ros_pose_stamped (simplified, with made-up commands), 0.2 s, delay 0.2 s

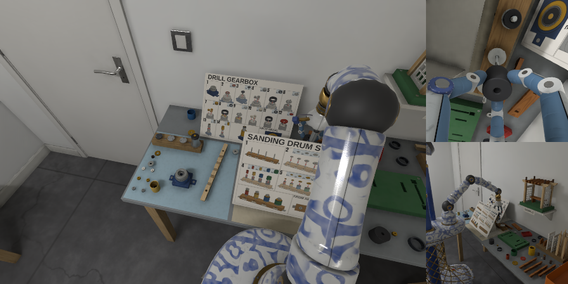R 590 -95 165, 0 -1 -100, 98 -21 0, 33, tips 0 -24 146, 21 12 147, -21 13 146. Base. Camera 15 167 780, 61 13 -78, 20 -98 0
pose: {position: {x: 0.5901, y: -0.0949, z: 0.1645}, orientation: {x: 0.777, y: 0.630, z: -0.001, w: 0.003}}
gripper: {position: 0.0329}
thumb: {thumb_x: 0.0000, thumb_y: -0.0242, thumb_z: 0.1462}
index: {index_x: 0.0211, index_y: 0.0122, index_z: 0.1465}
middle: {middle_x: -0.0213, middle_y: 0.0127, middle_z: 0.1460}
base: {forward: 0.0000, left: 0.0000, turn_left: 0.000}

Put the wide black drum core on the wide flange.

pose: {position: {x: 0.5900, y: -0.0945, z: 0.1331}, orientation: {x: 0.777, y: 0.630, z: 0.000, w: 0.004}}
gripper: {position: 0.0176}
thumb: {thumb_x: 0.0000, thumb_y: -0.0102, thumb_z: 0.1412}
index: {index_x: 0.0042, index_y: 0.0009, index_z: 0.1375}
middle: {middle_x: -0.0052, middle_y: 0.0036, middle_z: 0.1379}
